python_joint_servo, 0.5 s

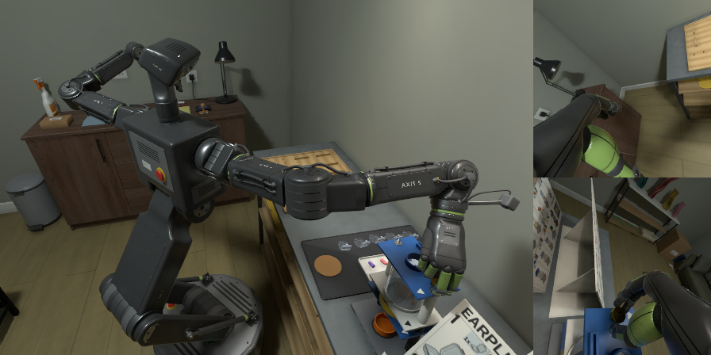R joints 43 109 -50 65 72 -108 112, 119 -771 278, 0 3 -100, -91 -40 -1, 22, tips 14 27 125, 24 64 126, 6 63 126, -10 43 56, -22 42 51. L joints 62 115 -35 112 109 -75 7, 312 482 386, 0 0 -100, -100 0 0, 96, tips 15 12 123, 21 -106 124, 4 -106 125, -13 -107 122, -28 -104 102. Torso joints 395. Base. Camera -415 -793 815, 61 57 -55, 67 -74 -3
right.servo_j([0.745, 1.895, -0.864, 1.142, 1.255, -1.887, 1.957])
right.gripper.move(0.022)
right.move_thumb(0.014, 0.027, 0.125)
right.move_index(0.024, 0.064, 0.126)
right.move_middle(0.006, 0.063, 0.126)
right.move_ring(-0.010, 0.043, 0.056)
right.move_little(-0.022, 0.042, 0.051)
left.servo_j([1.076, 2.007, -0.611, 1.950, 1.896, -1.305, 0.115])
left.gripper.move(0.096)
left.move_thumb(0.015, 0.012, 0.123)
left.move_index(0.021, -0.106, 0.124)
left.move_middle(0.004, -0.106, 0.125)
left.move_ring(-0.013, -0.107, 0.122)
left.move_little(-0.028, -0.104, 0.102)
torso.move(0.395)
base.move(0.000, 0.000, 0.000)

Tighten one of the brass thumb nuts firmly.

right.servo_j([0.973, 2.206, -1.181, 1.538, 1.322, -1.270, 1.293])
right.gripper.move(0.034)
right.move_thumb(0.015, 0.023, 0.125)
right.move_index(0.024, 0.071, 0.126)
right.move_middle(0.007, 0.071, 0.126)
right.move_ring(-0.010, 0.040, 0.063)
right.move_little(-0.022, 0.040, 0.056)
left.servo_j([1.077, 2.008, -0.613, 1.952, 1.896, -1.303, 0.115])
